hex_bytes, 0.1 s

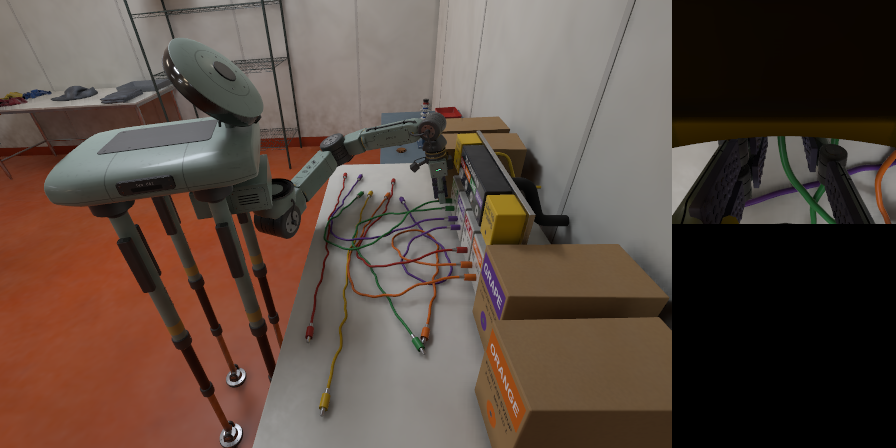R 311 604 1019, 20 98 -2, -12 1 -99, 27. Base. Camera 682, -4 56 83, 100 8 0

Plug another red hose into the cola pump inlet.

7618BE79B7DF8058A7C55800800800
